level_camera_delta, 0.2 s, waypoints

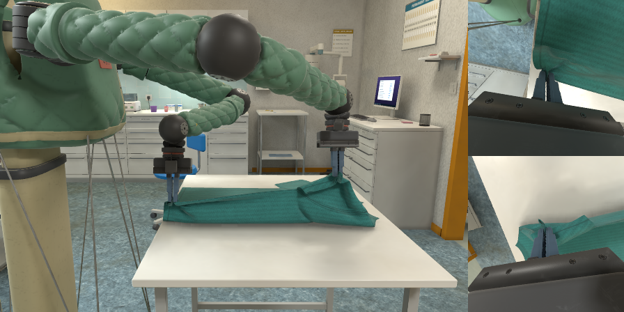R 302 254 996, 0 98 -21, -100 0 1, 3. L -184 339 1018, -1 98 -21, 100 1 0, 5. Base. Camera 1228, 0 20 98, 100 0 0

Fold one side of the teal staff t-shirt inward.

R500496527494500500497 L500498512494500500501 B500500500
